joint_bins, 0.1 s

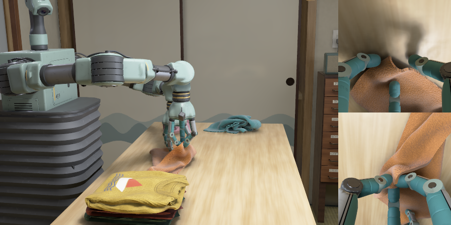R joints 97 18 -103 77 -111 97 48, 574 -85 905, 0 0 -100, -94 34 0, 5, tips 0 -12 144, 7 4 143, -10 4 143. L joints 72 25 -76 94 -143 116 47, 512 95 836, -1 -5 -100, 94 35 -3, 47, tips 0 32 146, 28 -16 147, -27 -16 147. Torso joints 323. Base. Camera 803 -1415 1290, -20 96 -20, 98 19 -3

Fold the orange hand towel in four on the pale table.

128 128 128 128 128 128 128 14 128 128 128 128 128 128 128 128 128 128 128 128 128 128 128 128 53 128 125 127 123 131 127 132 130 127 128 128 128 128
